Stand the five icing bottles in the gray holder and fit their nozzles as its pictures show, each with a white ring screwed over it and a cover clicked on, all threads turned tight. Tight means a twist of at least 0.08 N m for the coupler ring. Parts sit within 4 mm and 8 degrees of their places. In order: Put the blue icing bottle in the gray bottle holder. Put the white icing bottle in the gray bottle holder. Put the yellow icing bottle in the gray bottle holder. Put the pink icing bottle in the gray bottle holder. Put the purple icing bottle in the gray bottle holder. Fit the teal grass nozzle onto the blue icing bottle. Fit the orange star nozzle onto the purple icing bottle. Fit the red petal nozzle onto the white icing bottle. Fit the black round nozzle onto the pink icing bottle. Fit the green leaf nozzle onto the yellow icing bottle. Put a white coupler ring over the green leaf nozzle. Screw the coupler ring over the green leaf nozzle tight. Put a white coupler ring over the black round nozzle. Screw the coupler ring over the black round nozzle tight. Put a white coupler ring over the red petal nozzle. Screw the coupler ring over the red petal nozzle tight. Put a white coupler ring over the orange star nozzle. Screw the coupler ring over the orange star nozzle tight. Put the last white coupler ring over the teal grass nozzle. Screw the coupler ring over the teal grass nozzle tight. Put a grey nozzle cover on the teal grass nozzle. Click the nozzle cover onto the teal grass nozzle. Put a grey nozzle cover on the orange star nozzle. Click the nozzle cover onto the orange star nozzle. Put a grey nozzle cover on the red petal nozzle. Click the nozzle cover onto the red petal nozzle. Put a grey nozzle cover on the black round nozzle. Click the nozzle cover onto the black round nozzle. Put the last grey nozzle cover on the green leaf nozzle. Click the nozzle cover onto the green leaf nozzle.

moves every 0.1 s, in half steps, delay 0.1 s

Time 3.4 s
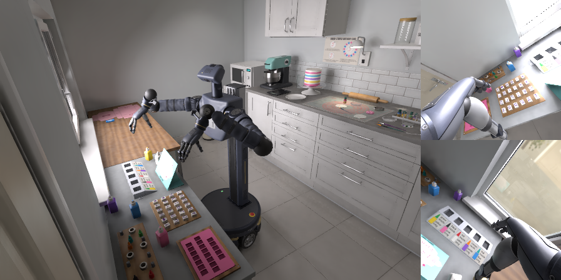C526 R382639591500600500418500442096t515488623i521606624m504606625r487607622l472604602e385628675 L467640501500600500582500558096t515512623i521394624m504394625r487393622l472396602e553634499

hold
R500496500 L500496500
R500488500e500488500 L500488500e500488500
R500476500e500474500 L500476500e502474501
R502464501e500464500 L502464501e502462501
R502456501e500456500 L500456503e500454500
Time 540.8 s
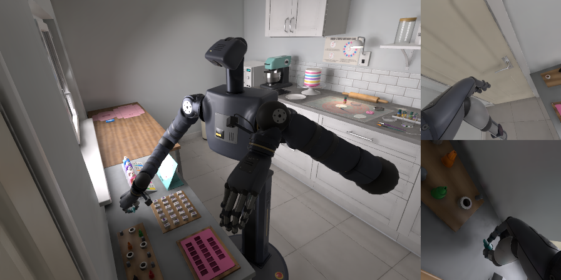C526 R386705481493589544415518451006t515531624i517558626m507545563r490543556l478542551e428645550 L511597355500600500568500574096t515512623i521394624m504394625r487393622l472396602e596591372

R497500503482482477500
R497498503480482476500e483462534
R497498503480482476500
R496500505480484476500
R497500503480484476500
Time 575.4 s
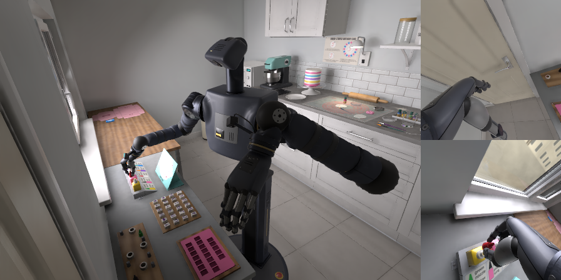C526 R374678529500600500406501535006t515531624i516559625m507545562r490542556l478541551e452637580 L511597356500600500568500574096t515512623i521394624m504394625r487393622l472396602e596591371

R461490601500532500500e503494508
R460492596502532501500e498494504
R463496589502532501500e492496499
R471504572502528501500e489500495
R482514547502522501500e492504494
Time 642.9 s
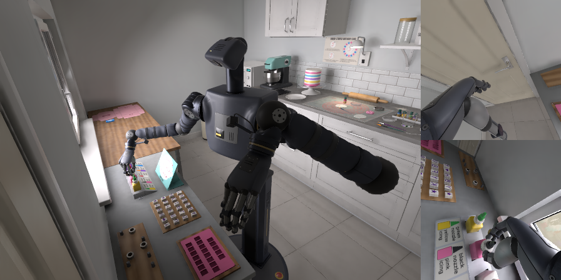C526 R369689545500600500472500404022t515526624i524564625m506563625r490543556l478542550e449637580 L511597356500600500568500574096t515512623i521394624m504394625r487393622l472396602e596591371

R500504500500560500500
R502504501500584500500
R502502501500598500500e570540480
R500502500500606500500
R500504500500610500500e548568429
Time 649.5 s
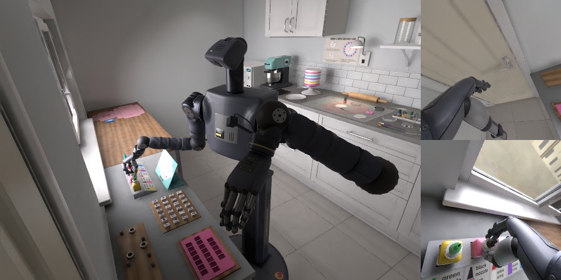C526 R369690546499600500402500521022t515528624i524565625m506566625r490540559l479540553e470656563 L511597356500600500568500574096t515512623i521394624m504394625r487393622l472396602e596591371

R499500497501610498500t502509498i499496499
R499500497501610498500r500501499l500501499
R499500497501610498500t502512497i499495499m500494498
R499500497501610498500t502513497i499494499r499502499e417490405
R499500497501608498500
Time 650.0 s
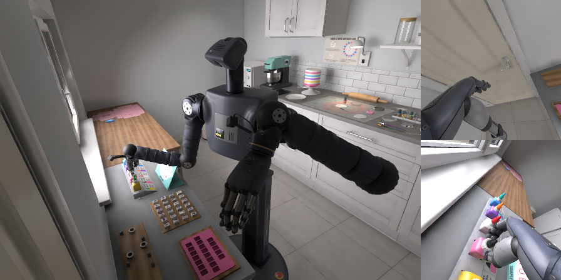C526 R369690546499600499460500592023t515528624i524566625m506565625r490541557l478542551e457665530 L511597356500600500568500574096t515512623i521394624m504394625r487393622l472396602e596591371

R498498499501604498500e409464413
R498500499499596497500t502511497i499495498e413454414
R500500496500562496500t502510497m500495498
Rt502509498i499496499
R502498501500504500500t502511498i499495499
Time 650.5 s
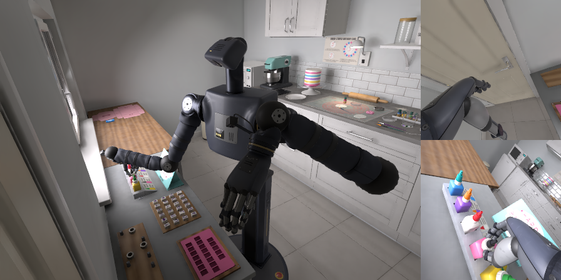C526 R369690545500600501545500589023t515528624i524566625m507566625r490543556l478542551e437657510 L511597355500600500568500574096t515512623i521394624m504394625r487393622l472396602e596591371

R502498501t502514497i499493499m499493498
Rt502514496i499493498
Rt502513497i499494498m499494498
Rt502510497i499495498m500495498
Rt502509498m500496498
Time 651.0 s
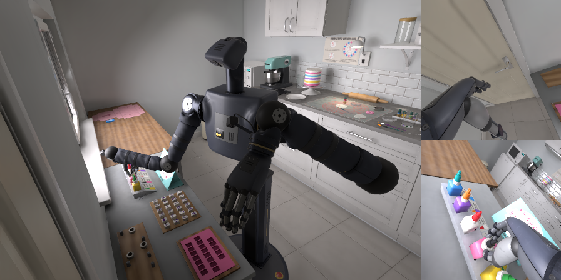C526 R369690545500600500546500589022t515528624i524566625m506565625r490543556l478542551e436657510 L511597356500600500568500574096t515512623i521394624m504394625r487393622l472396602e596591371

Rt501508498i499496499
Rt501511497i499495499m500495498
Rt501512497i499494499m500494498
Rt502513496
Rt502513497i499493498
Rt501507498i500496499m500497499
R500498500500498500500t500501500i500499500m500499500
R501498498500494500500t500498500i500502500m500501500
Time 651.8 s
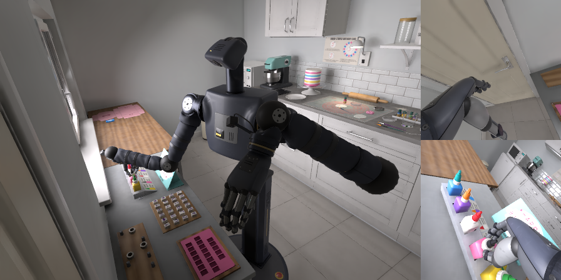C526 R369690545500600500546500589023t515528624i524566625m506566625r490543556l478542551e436657510 L511597356500600500568500574096t515512623i521394624m504394625r487393622l472396602e596591371

R501498498500490500500t500497500i500503500m500503500
R500498500500470500500t500497500i500504500m500504500
R502500501498434499500t500496500i500505500m500505500r500499502l500499501
R502500501500406500500i500503500r500499504l501498503
R502500501500394500500l501497504
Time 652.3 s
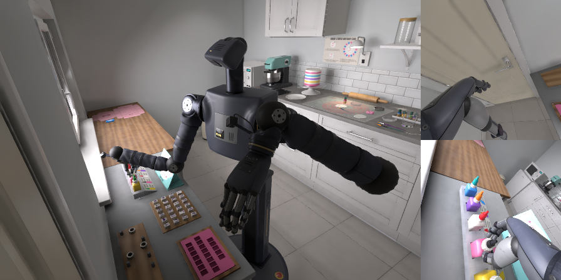C526 R369690545500600500510500600033t515523624i524571626m506571626r490542557l478541552e443660513 L511597355500600500568500574096t515512623i521394624m504394625r487393622l472396602e596591371

R501500503500392500500r500499506l501499505e585526581
R501500503499392502500e578510621
R499500502499392502500r500499505l500500503e569494637
R500500500498390499500r500500502
R500500500498390499500r500500502l500500502e542470610
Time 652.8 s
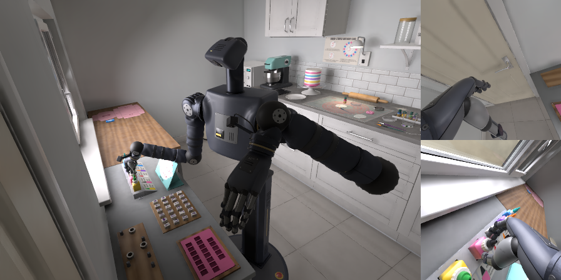C526 R369690545501600501419500559035t515522624i524572626m506572626r490540564l478539558e465665539 L511597356500600500568500574096t515512623i521394624m504394625r487393622l472396602e596591371

R499498502497392501500
R499498502497392501500l501500501
R498498504497392501500
R498500506497392501500e465426591
R496500505497392501500
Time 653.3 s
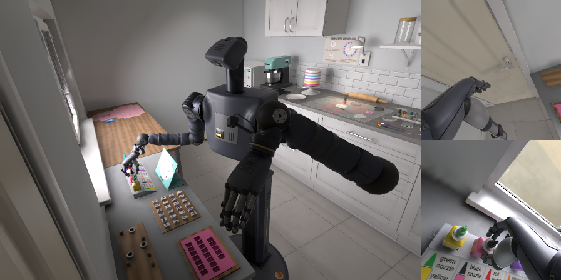C526 R370690545501600501409501459035t515522624i524572626m506572626r490541566l479539559e469651571 L511597356500600500568500574096t515512623i521394624m504394625r487393622l472396602e596591371

R495498502498394499500e427446538
R496496500498396499500
R496496500497416501500
R497496501497458501500
hold
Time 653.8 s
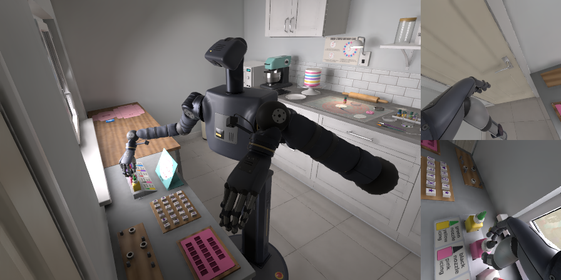C526 R369690545499600500474500404035t515522624i524572626m506572626r490541566l479539559e451637580 L511597355500600500568500574096t515512623i521394624m504394625r487393622l472396602e596591371

R501498503
hold
Rt500505500i500494500m500494500
R500502500501502498500
Rt500505500i500494500
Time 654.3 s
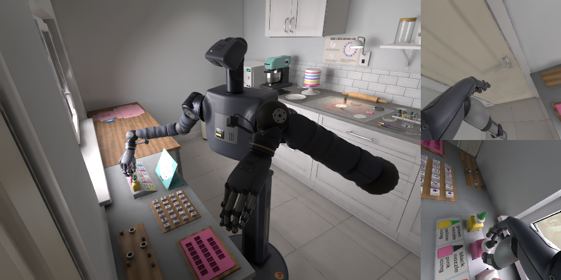C526 R369690546500600500475500403030t515524624i524569626m506569626r490541566l479539559e449636580 L511597356500600500568500574096t515512623i521394624m504394625r487393622l472396602e596591371

R500500500500504500500t500501500i500498500m500499500
R500500500500508500500t501510497i499495498m500495498r500500499l500500499
R501500503500512500500t502520494i498490497m500490496r500500497l500500497
R501500503500532500500t502524492i498488496m500488495
R500502500502566501500r500500497
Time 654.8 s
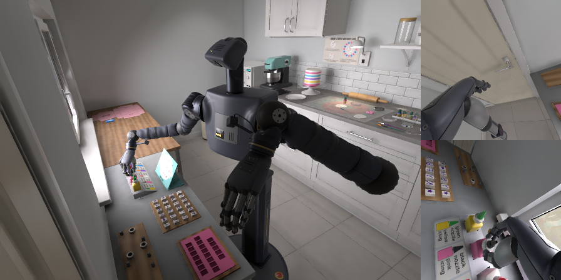C526 R369690546500600500466500406023t515528624i524565625m506566625r490540564l479539558e451637580 L511597356500600500568500574096t515512623i521394624m504394625r487393622l472396602e596591371

R503500499502592501500i498488496m500488495r500500497l501501498
R502500501500602500500i498488497l501501498e571542477
R500500500500604500500t503521493i498489497m499489496r500500497l501501498
R498502499500606500500t503520493i499490497r500501497l500500498e544570425
R498502499500608500500t503518495i499491498m499490497l500500498
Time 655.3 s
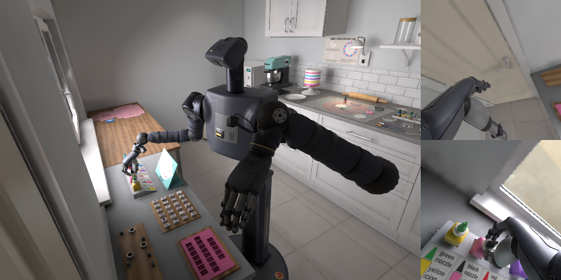C526 R369690546501600500405501468022t514528624i524565625m506566625r490540560l479540554e467647576 L511597356500600500568500574096t515512623i521394624m504394625r487393622l472396602e596591371

R501500498502610501500t503517495i499492498m500491497r500501497l500500498
R501502498502610501500t503516496m500492497l500501498
R500502500501610498500t502514496i498493498r500501498
R501502498501610498500t502513497m500493498e446526385
R499502497501610498500t502512497i498494498m500494498r500501499l500501499e431508402
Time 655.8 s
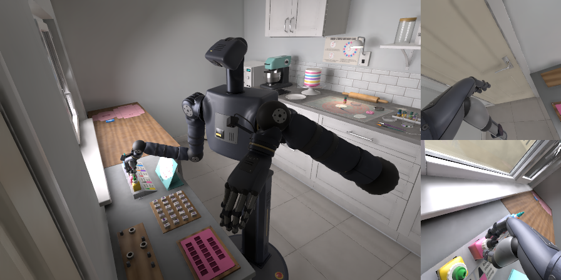C526 R369690546499600499425500566022t515528624i524565625m506566625r490542557l478541551e467664545 L511597355500600500568500574096t515512623i521394624m504394625r487393622l472396602e596591371

R498502499501610498500i499494498
R500502500502610496500
R501502498500608496500t502513497e411472424
R498500499501602498500t502514496i499493498m500493497e412462427
R500500500501584498500t502515496e426460424
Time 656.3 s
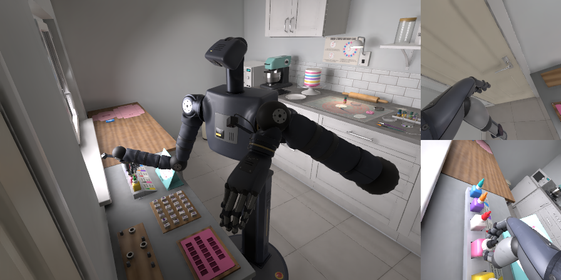C526 R369690546499600500518500598023t515527624i524565625m506566625r490542556l478542551e446662519 L511597355500600500568500574096t515512623i521394624m504394625r487393622l472396602e596591371

R501500498501544498500
R501500498t502517495i499492498m500492497
R502500501500500500500
hold
R500500500i498492498
